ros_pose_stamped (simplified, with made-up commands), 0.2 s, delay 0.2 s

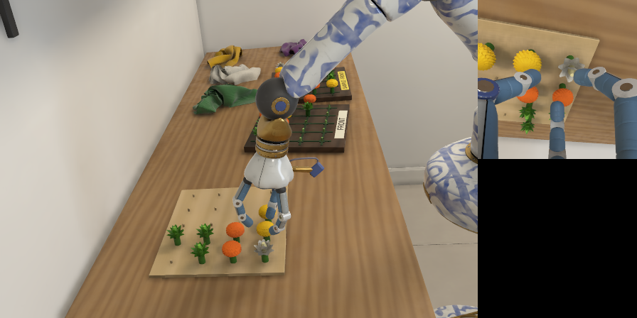R 569 198 89, 18 3 -98, 34 94 9, 42, tips 0 -29 146, 25 14 146, -25 14 147. Base. Camera 469 1045 663, 14 -88 -45, -99 -10 -11
pose: {position: {x: 0.5687, y: 0.1976, z: 0.0892}, orientation: {x: 0.177, y: 0.980, z: 0.030, w: 0.084}}
gripper: {position: 0.0424}
thumb: {thumb_x: 0.0000, thumb_y: -0.0293, thumb_z: 0.1461}
index: {index_x: 0.0254, index_y: 0.0145, index_z: 0.1462}
middle: {middle_x: -0.0253, middle_y: 0.0144, middle_z: 0.1466}
base: {forward: 0.0000, left: 0.0000, turn_left: 0.000}

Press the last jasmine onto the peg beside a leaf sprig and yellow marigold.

pose: {position: {x: 0.5725, y: 0.2229, z: 0.0762}, orientation: {x: 0.175, y: 0.980, z: 0.031, w: 0.083}}
index: {index_x: 0.0248, index_y: 0.0145, index_z: 0.1461}
middle: {middle_x: -0.0248, middle_y: 0.0142, middle_z: 0.1466}
base: {forward: 0.0001, left: 0.0002, turn_left: 0.000}
